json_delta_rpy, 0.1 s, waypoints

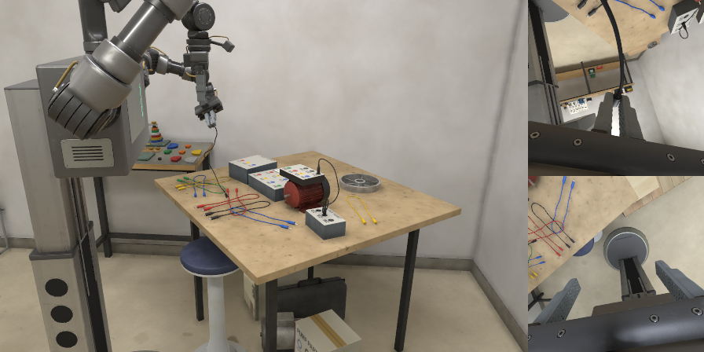R 312 55 524, 0 0 -100, 0 -100 0, 110. L 326 510 335, 12 -86 -49, 88 -14 46, 10. Base. Camera 367 -1183 709, 10 94 -34, 99 -10 0

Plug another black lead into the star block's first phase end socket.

{"right": {"position": {"x": -0.4, "y": 0.7, "z": 0.4}, "rotation": {"roll": 0.1, "pitch": -0.1, "yaw": 0.0}}, "left": {"position": {"x": -1.9, "y": -13.0, "z": 107.0}, "rotation": {"roll": -2.6, "pitch": -21.4, "yaw": -7.4}, "grip": 0.00}}
